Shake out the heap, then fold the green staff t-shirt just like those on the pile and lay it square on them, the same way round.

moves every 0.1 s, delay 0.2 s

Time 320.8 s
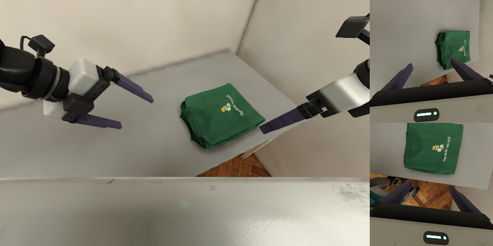C558 R568574296491598520591500541128e634524240 L460577305541586529579450535128e365523252 E500558

hold
hold
hold
hold
hold
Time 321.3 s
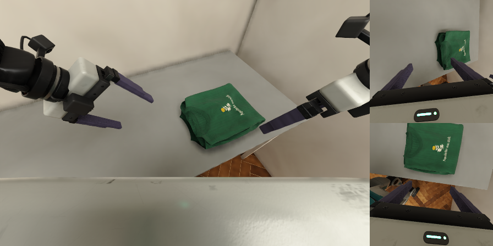C558 R568574296491598520591500541128e634524240 L460577305541586529579450535128e365523252 E500558

done
